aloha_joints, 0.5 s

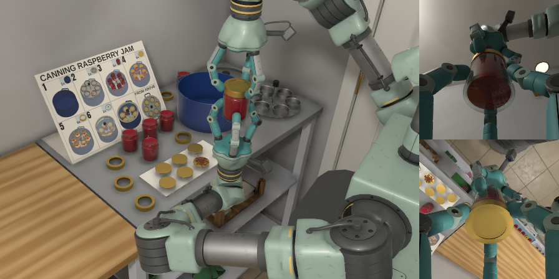R joints 135 1 -87 69 -101 139 106, 389 48 485, -1 -1 -100, -12 99 -1, 52, tips 0 -33 146, 30 16 146, -29 19 146. L joints 73 21 -102 111 23 125 -20, 388 48 424, 0 0 100, -47 -88 0, 52, tips 0 33 146, 28 -17 146, -32 -16 146. Torso joints 379. Base. Camera 13 773 926, 42 -70 -58, -83 -55 6
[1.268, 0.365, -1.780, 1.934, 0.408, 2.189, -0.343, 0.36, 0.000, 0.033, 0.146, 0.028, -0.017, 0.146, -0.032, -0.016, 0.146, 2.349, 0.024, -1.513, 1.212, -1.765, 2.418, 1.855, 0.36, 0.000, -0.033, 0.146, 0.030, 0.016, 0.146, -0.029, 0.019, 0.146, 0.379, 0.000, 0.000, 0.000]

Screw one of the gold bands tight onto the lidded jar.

[1.265, 0.366, -1.774, 1.936, 0.414, 2.181, -0.362, 0.36, 0.000, 0.034, 0.146, 0.029, -0.018, 0.146, -0.033, -0.017, 0.146, 2.350, 0.024, -1.515, 1.209, -1.766, 2.424, 1.868, 0.26, 0.000, -0.017, 0.140, -0.001, 0.013, 0.134, -0.010, -0.003, 0.135, 0.379, 0.000, 0.000, 0.000]
